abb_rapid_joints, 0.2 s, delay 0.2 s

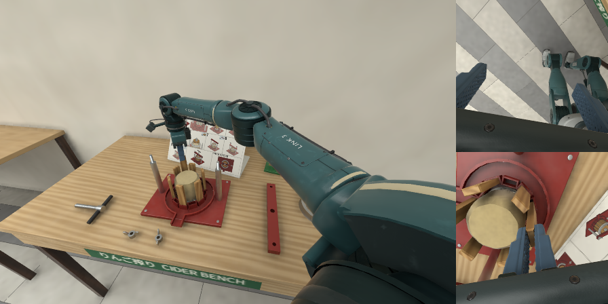R joints 94 15 -102 36 -79 87 -56, 641 -207 171, 0 0 -100, 97 -24 0, 9. L joints 128 67 -93 106 -65 115 37, 364 326 392, -1 -1 -100, -15 -99 1, 110. Torso joints 404. Base. Head -35 34. Camera 102 -51 550, 68 -48 -56, -58 -82 0
T_ROB_R: MoveAbsJ [93.7,15.5,-101.8,36.5,-79.0,86.5,-55.6], vmax, fine, tool0;
T_ROB_R: g_MoveTo 8.9;
T_ROB_L: MoveAbsJ [127.6,66.5,-93.1,106.5,-64.5,115.1,37.0], vmax, fine, tool0;
T_ROB_L: g_MoveTo 110.0;
Set_torso [403.8];
Set_base [0.0,0.0,0.0];
Set_head [-35.1,34.0];

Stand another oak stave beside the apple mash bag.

T_ROB_R: MoveAbsJ [93.1,15.5,-101.9,36.6,-79.2,85.9,-55.4], vmax, fine, tool0;
T_ROB_R: g_MoveTo 0.0;
Set_base [0.0,0.1,0.0];
